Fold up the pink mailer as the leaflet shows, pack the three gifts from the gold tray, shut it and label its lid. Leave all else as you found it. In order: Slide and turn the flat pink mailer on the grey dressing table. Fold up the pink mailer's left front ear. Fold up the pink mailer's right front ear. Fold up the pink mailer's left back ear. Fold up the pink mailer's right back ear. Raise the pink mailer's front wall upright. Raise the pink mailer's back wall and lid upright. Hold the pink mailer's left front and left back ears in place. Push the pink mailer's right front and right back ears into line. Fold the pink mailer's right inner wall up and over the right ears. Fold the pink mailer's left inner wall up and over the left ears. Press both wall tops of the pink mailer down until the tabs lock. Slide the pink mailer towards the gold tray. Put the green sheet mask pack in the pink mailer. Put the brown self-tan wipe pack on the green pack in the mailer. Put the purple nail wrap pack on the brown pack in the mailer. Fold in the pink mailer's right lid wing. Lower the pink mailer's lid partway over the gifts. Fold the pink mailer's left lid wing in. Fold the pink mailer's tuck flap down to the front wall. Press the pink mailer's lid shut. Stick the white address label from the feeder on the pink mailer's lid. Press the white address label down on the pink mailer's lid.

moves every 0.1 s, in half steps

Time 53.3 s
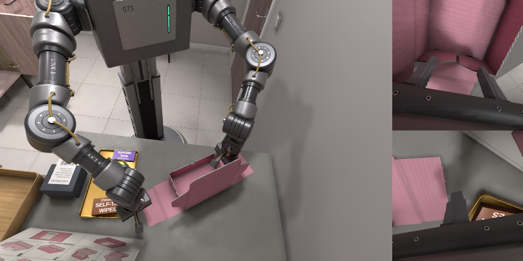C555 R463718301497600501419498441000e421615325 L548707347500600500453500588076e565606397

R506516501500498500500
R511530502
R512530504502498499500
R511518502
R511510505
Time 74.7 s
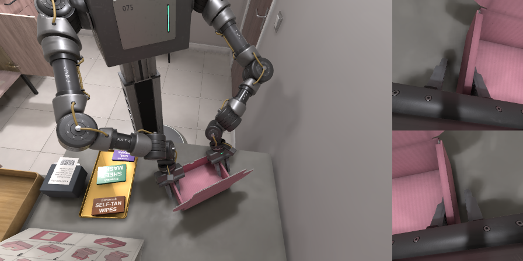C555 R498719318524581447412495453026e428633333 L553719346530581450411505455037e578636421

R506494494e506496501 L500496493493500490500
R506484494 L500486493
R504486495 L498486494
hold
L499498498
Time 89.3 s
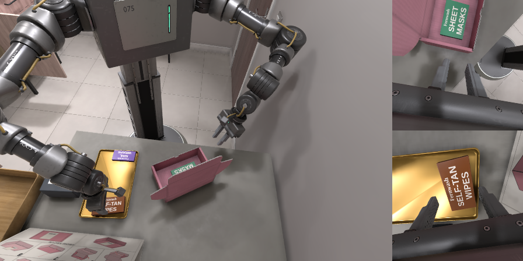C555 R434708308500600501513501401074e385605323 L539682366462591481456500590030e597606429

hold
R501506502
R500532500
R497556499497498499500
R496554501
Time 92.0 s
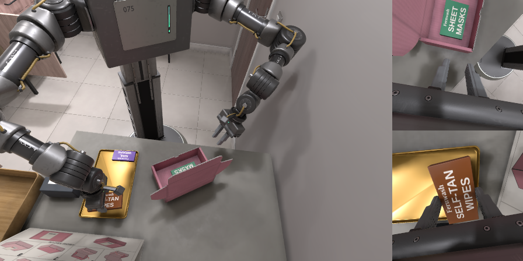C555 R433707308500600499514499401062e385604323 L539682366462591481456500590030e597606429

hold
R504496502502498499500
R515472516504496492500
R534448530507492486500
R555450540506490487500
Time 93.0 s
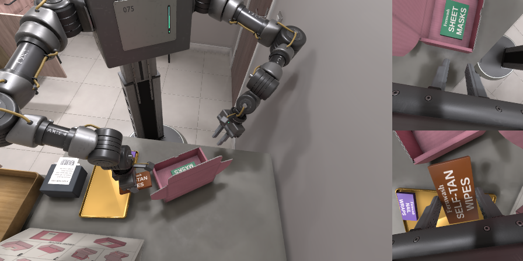C555 R463697325508600504528501404062e402602321 L539682366462591481456500590030e597606429

R617498557498488504500e628506511
R619500556496488505500e640504522
R618500551496486508500
R617500550496486508500
R605504546496488505500
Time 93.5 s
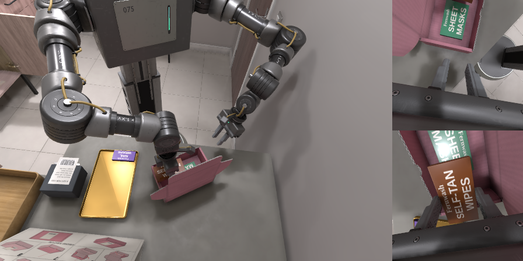C555 R494697339502600502540501408062e439603328 L539682366462591481456500590030e597606429

R586510539495490503500
R560524525497494502500
R534542511498496501500
R514568500
R506580494
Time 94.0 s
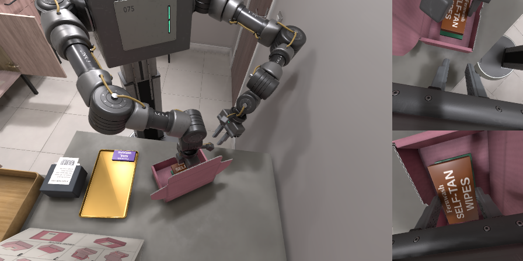C555 R509707345500600499545500411062e456610338 L539682366462591481456500590030e597606429

R499566496
R499542498500500500509e506520513
R500518500
hold
hold
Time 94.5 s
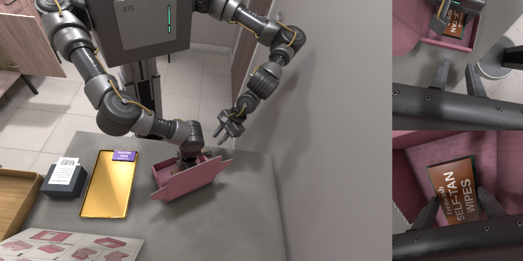C555 R509717344499600500545500411071e458616341 L539682366462591481456500590030e597606429

R499500498
hold
hold
hold
R498448504
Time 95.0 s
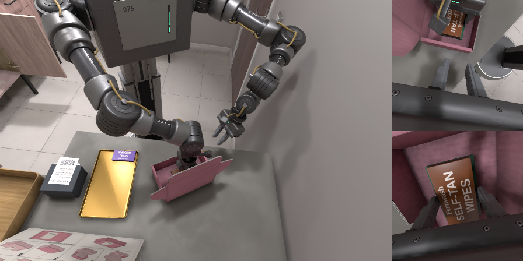C555 R509717344499600500545500411071e458616341 L539682366462591481456500590030e597606429

R494402509500502500497
R484402508
R469434511502504499500
R446462512506510498497
R421482511508516497500
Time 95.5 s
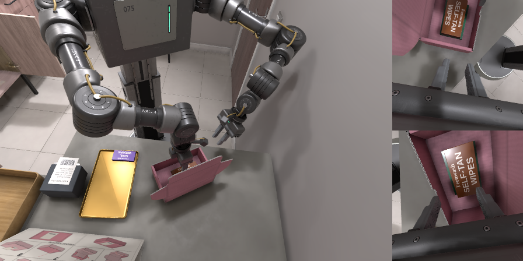C555 R500698347501600501539501408065e448605332 L539682366462590481456500590030e597606429

R396496516509520496497e397504453
R379502520511522495500e379508455
R370502521511524495497
R371502523511524495500
R374504524511524495500
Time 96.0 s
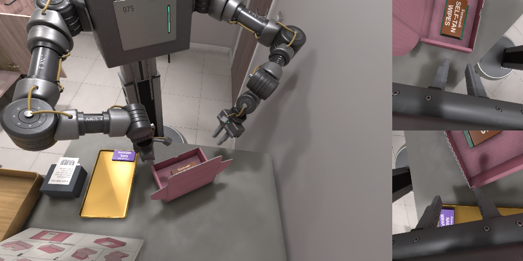C555 R468698353508599509520507402059e416608322 L539682366462591481456500590030e597606429

R376506522512524497500
R384514524510524501500
R396526528506522506500e411514511
R415546538500522514500
R433558540496520519500
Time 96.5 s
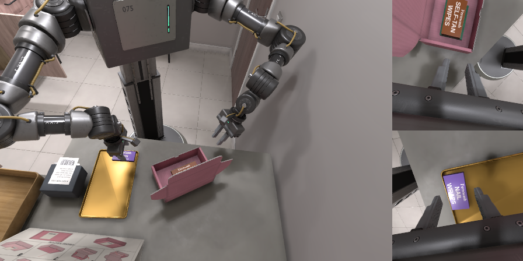C555 R441706361505599512498512401059e389613324 L538682366462591481456500590030e597606429

R463542527496510515500
R487514509
hold
hold
R500500500
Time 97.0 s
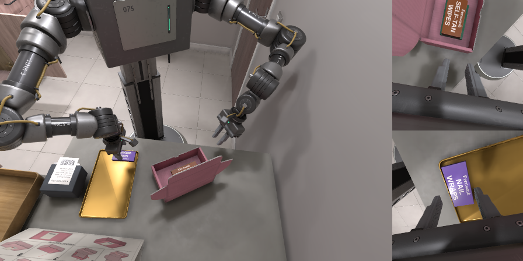C555 R437709363501599510494510401059e390617325 L539682366462591481456500590030e597606429

hold
hold
R502500499500502500500
hold
hold
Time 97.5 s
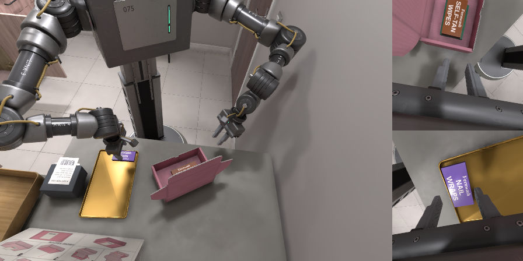C555 R438709363501599510494510401059e390617325 L539682366462591481456500590030e597606429

hold
hold
R498530501494496502500
R496556501488494501500
R495554503490496499500
R496534501
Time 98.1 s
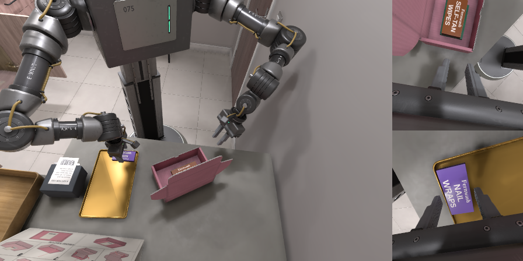C555 R437718363500600505496505400059e392623327 L539682366462591481456500590030e597606429

R500516500
hold
hold
R500498500500500500497
R500500500500500500496
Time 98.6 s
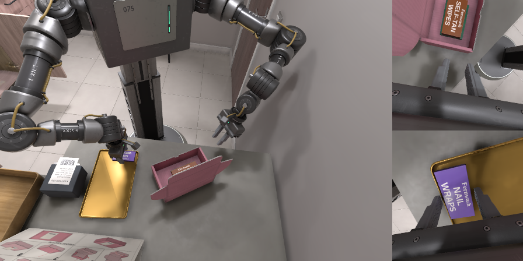C555 R437720363500600505496505400059e392625327 L539682366462591481456500590030e597606429

R498500501
R498500501500500500497
hold
R500500500500500500497
hold
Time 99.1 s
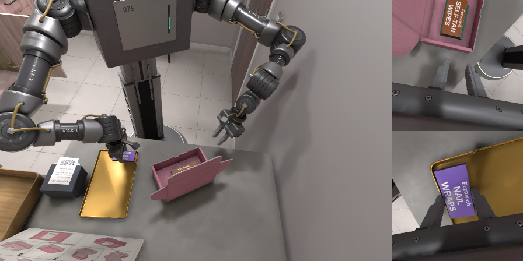C555 R437720363500600505496505400049e391625327 L539682366462591481456500590030e597606429

R500500500500500500497
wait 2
R500498500
R500494500
R500484500
R500454500
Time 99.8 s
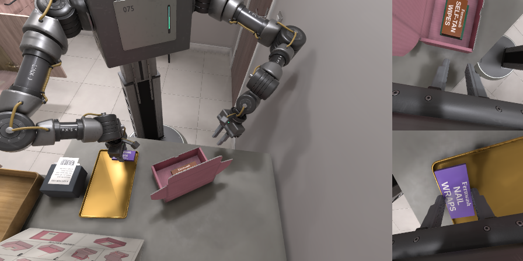C555 R437717363500600505496505400048e391624327 L539682366462591481456500590030e597606429

R500430500e514448481
R500448500e514456486
R500480500e507484496
hold
hold
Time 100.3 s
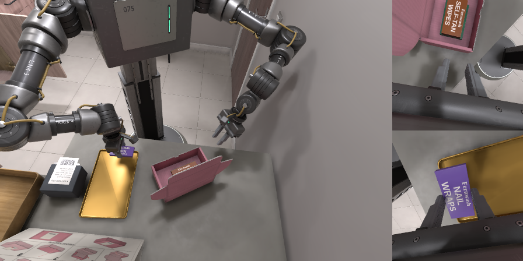C555 R437708363500600504496504400048e393617324 L539682366462591481456500590030e597606429

hold
hold
R529472483503492493500
R559448466506484487500
R579448460504480488500
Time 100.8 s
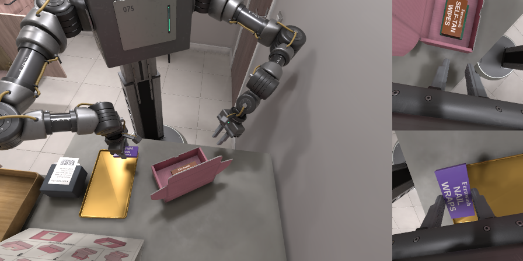C555 R445702358506600507504507400048e393612323 L539682366462591481456500590030e597606429

R590466466503480493500
R608482474499478498500
R618490479497478502500
R623494479495478503500e628488511
R624498480495478503500e626486520
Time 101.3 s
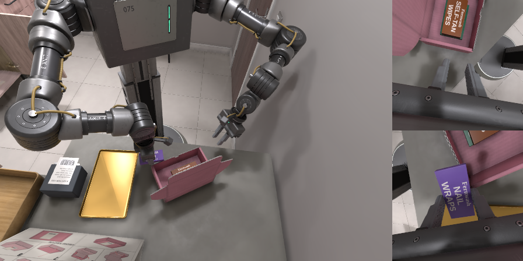C555 R474698351504600507524506403048e417608323 L539682366462591481456500590030e597606429

R621498480495478503500e621486527
R618498479495478503500e618488537
R615498481495478503500e614490545
R604500484494480502500e600490546
R577514485496486501500
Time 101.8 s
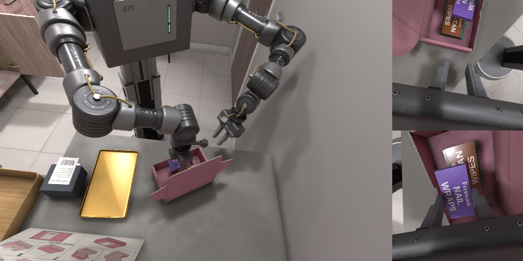C555 R504698346499600503542503410048e448604332 L539683366462591481456500590030e597606429

R547530488496492501500
R522552490
R509566492
R501558494500500500500
R501538497500500500510
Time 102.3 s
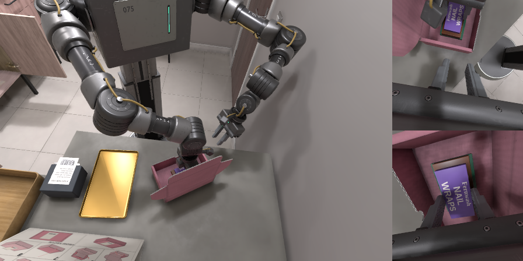C555 R509711344499600502545503411048e457613339 L539682366462591481456500590030e597606429

R500518500
hold
hold
hold
hold
hold
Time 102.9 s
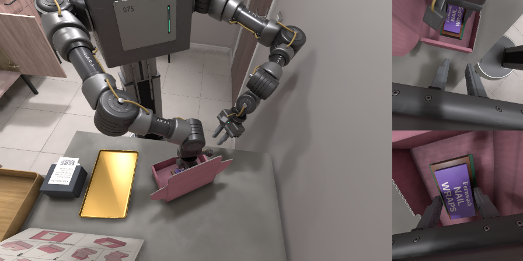C555 R509713344499600502545503411058e457614340 L539682366462591481456500590030e597606429

hold
hold
R498498501
hold
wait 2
R496456505 L501488490498500504500
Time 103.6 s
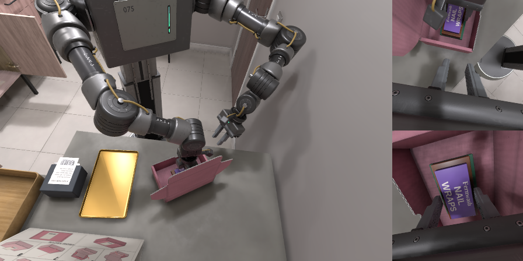C555 R509713344499600502545502411058e457614340 L539682366462591481456500590030e597606429

R488416508501500497472 L503476479496500508500
R477416498504500492500e452446457 L504470473496500508500
R462444487508500487500e429462451 L502470474497500509500
R438466469512500478500 L501472473495500511500
R418478456517500467500 L504474473495500511500
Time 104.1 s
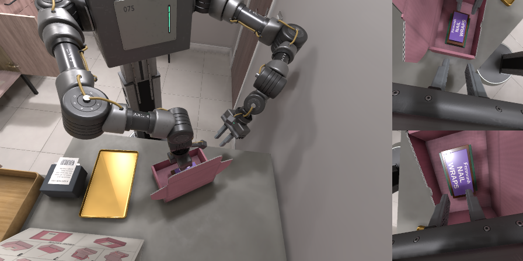C555 R503697343506600506545502411030e439604328 L540676361455587479456499590030e598604429

R404480446519500461500 L501470473495500511500
R396478442521502460500 L501470476495500511500e502484499
R395478443521502460500 L502474477496500508500e499484496
R399478445521500460500 L506476479496500508500e498494494
R419478446518500462500 L506480479497500507500
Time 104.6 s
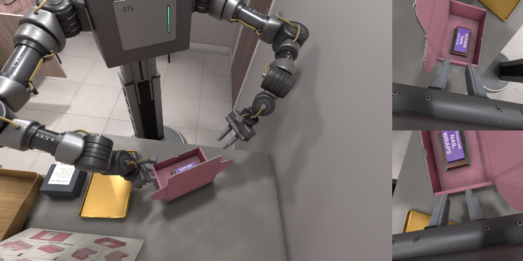C555 R474691328544587524545502411030e387607323 L540668353447581475456499590030e598602428

R444480444515500468500 L506484479497500507500
R473482434514500471500 L506488477
R502480420516500470500 L506488477498500504500
R527482403517502467500 L506490477
R542484400517502467500 L504494478499498503500
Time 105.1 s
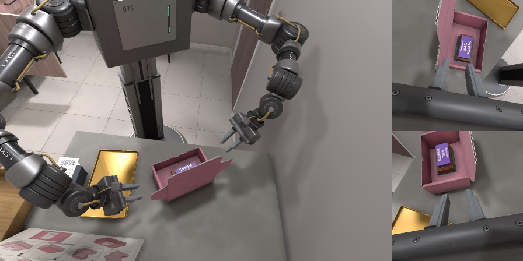C555 R468685308567566534545501411030e380610325 L542665347444579473456499590030e596600425

R548488420514500471500 L505498475
R551494450511500476500 L506500472500500500500
R562498488508502483500 L506498470
R569500517506502487500 L506498470
R549502520 L503498479
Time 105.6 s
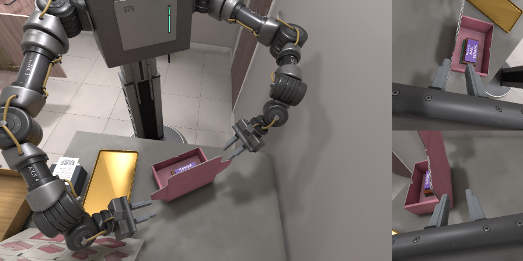C555 R483684297579547540545500411030e399618324 L543664339444578473456499590030e591599419

R520500508
hold
hold
hold
hold
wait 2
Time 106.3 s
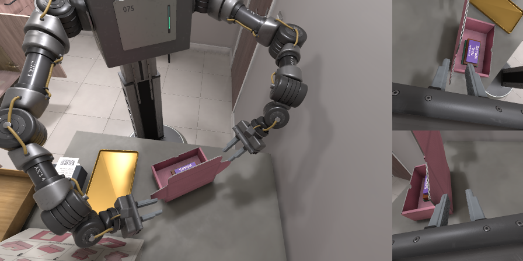C555 R486684298579547539545500411030e400619324 L543664338444578473456499590030e591599418

hold
R498500504 L480516492497500507496
R497500507 L461534481492500517500
R496500508 L451544477490500521500
R494500506 L453542476490498521500
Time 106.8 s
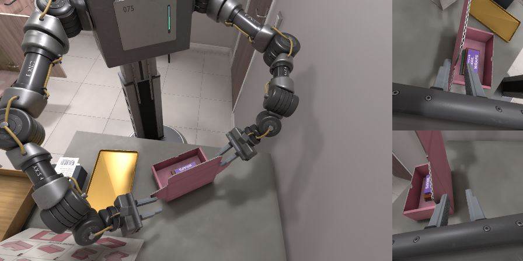C555 R485684300579547539545500410030e398619325 L535671334435570469456498590026e589607417

R496498508 L454540478490498521500
R497498507 L456538481491500518500
L472522487493500512500
L491508497
hold
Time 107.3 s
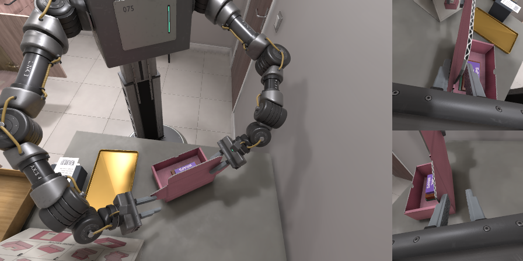C555 R485684300579547539545500411030e396619325 L528677331428561466456498590026e584617416

L501500502500500500474
hold
hold
hold
R499498503500500500506
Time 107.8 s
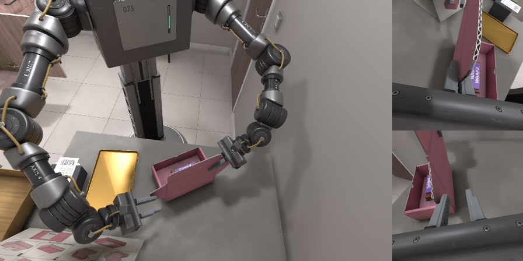C555 R485684301579547539545500411030e396619325 L528677331428561466456498590003e584618416

R495498511
R491500516500500500514
R489500519
R491500525500500500510
R497500531e469500504
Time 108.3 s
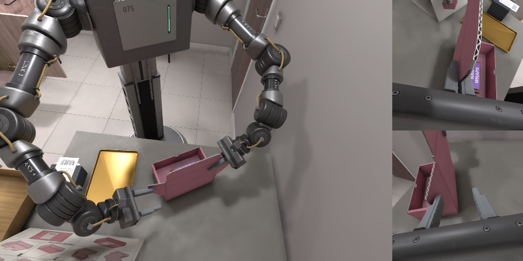C555 R483683305579547539544499410053e391620326 L528677331427561467458498591003e584617416

R504500536503500501507
R514500539 L503500498500494500500
R524498539500498500500
R532498537
R537500533500498500493
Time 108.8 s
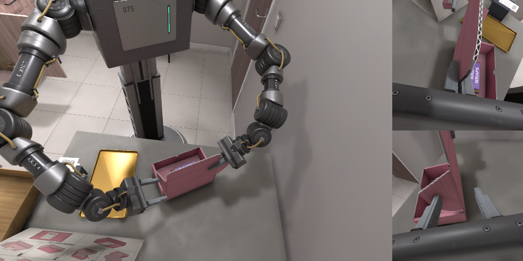C555 R488683314579547539544500410060e387621326 L528677332427560467457498590003e584617416

R537500531
R540500524502500499474
R548502518506502491500
R553506515512502485481
R540506510509500489500
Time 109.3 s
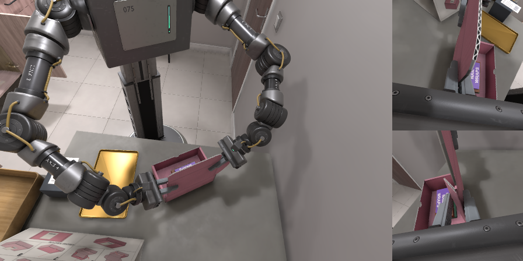C555 R500684319582540542544502410020e394627328 L529677331428561466455498589003e585618417

R522504500502500496479
R509500496
R503500498 L497500499500500500521
R503500498500502500500
hold
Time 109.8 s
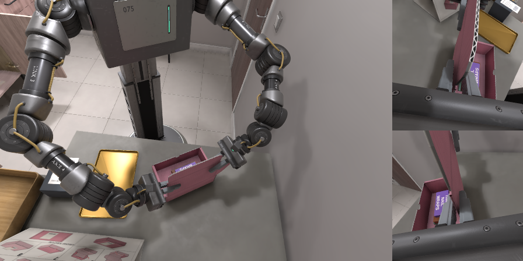C555 R501684319582539542545502411008e398628328 L528677331428560466456498590022e584618416

hold
L505494504501500497500
L533470517507500486500
L563446530514500474500e532418508
L571440532514500471500
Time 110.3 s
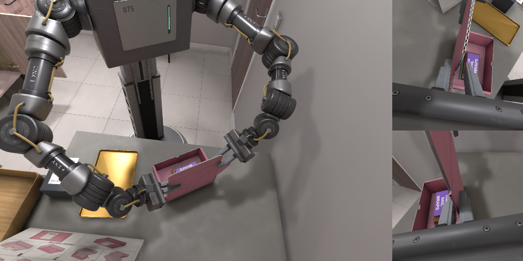C555 R501684319582539542545502411008e397628328 L535672334434569469455498589024e588609417

L565452522513502472476
L559476492512502475500
L554494466509500477500
L533502471
L511502488501500494500
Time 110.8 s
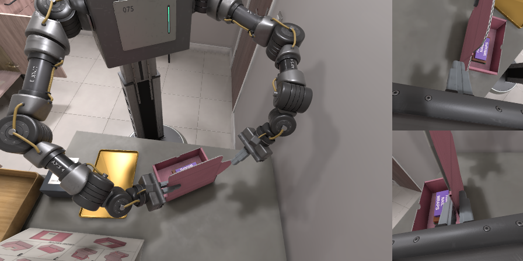C555 R501684319582539542545502411008e397628328 L549666332450583475455499589000e585595411

hold
L501498502
hold
hold
hold
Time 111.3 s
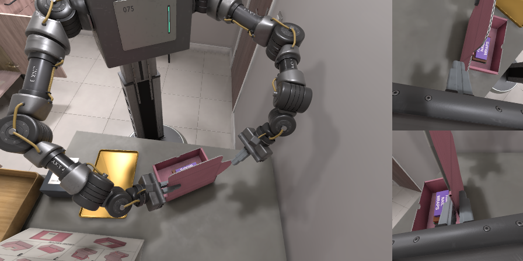C555 R501684319582539542545502410008e397628328 L549666332450583475455500589000e585595411

hold
L506534508502502499500
L510568515502504496500
L509586518502504496500
L509576518502504496500
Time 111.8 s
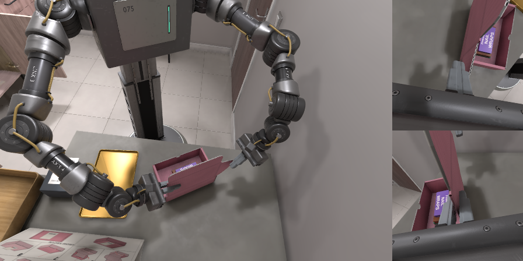C555 R501684319582539542545502410008e397628328 L551679335452585478457499590000e584601411

L501548523500502500500
L491516530
L487500535496500505500
L483498535496500508500
L477498534497500509500
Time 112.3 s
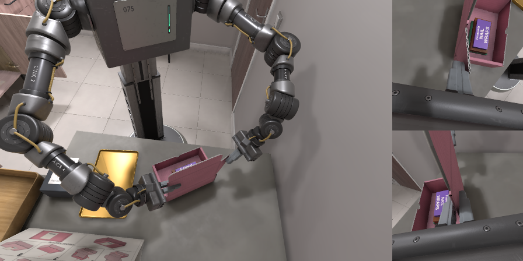C555 R501684319581539543546502411008e398628328 L548683342449582476457500591000e589607418

L466498532497500509500
R498500501493506497500 L455500530496500512500e519516528
R496502505486506493500 L446502527496502512500e511520524
R492502513475506488500 L442506524495502511500e507526522
R489504517468506485500 L447510518497500509500
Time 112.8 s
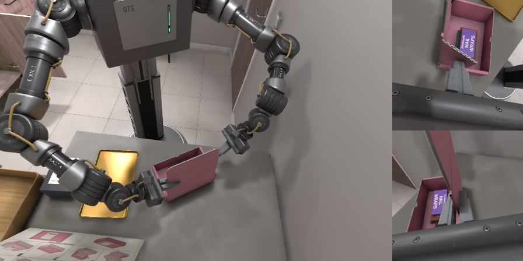C555 R500684322584539538546487412008e394628328 L536684349442576472457500590000e594612426

R490506521466506484500 L461514517497502507500
R490508521466504484500 L473516518499502506500
R491510523466504484500 L485518517
R491512523466502484500 L489518517
R493514522465502483500e471514514 L492520517
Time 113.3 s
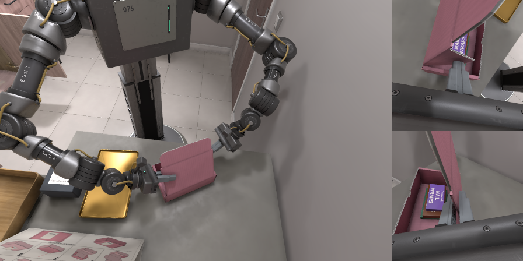C555 R497687328590536525540455420008e382632333 L531689354439574472458499591000e594618429

R493516522465502483500 L492520517
R494516521466500484500 L494520516
R495516518468500485500 L494520513
R496516515475500488500 L495518511
R497514514479500490500 L499510510
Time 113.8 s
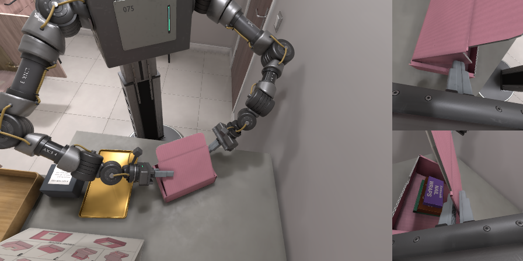C555 R495690332594530515532430436008e376637337 L530694358439574472458499591000e594621432

R499508510487500494500 L514482517
L526450521499500498500
L523426516
L509418506
L496424498
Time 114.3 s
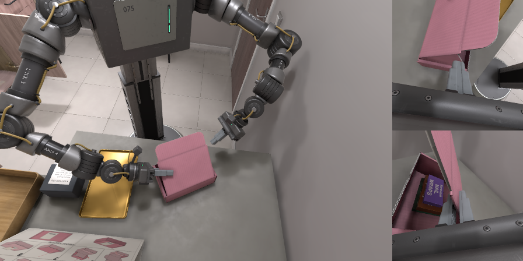C555 R495691333595529514531427439008e376638338 L534678361440575472458500591000e600614437

R501502502 L484438491
L467460486e493476476
L455476482
L466490489
hold
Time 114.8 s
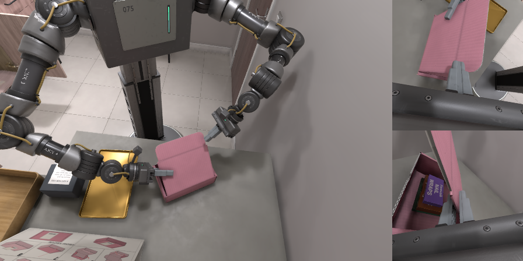C555 R495691333595529514531427439008e376638338 L526670358440575472458500591000e598609431

hold
hold
hold
L462498487
L425496473
